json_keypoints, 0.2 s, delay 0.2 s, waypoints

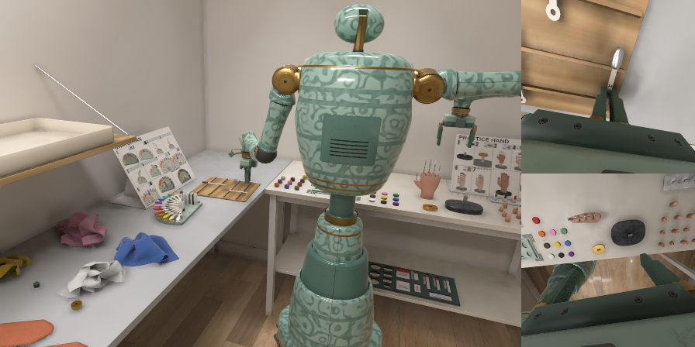R 319 -439 292, 0 0 -100, 0 -100 0, 110. L 333 470 23, 1 1 -100, 100 -6 1, 7. Base. Camera -1342 18 654, 92 21 -32, 23 -97 2
{"right": {"points": [318.9, -439.1, 412.1, 318.8, -374.1, 292.1, 318.7, -504.1, 292.1]}, "left": {"points": [331.6, 468.8, 143.0, 346.4, 469.2, 23.1, 319.1, 471.0, 22.9]}, "base": [0.0, 0.0, 0.000]}

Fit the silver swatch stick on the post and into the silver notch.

{"right": {"points": [319.4, -439.2, 411.9, 319.4, -374.2, 291.9, 319.3, -504.2, 291.9]}, "left": {"points": [332.0, 468.5, 143.1, 344.9, 469.3, 23.2, 320.8, 470.8, 23.0]}, "base": [0.1, 0.4, 0.000]}
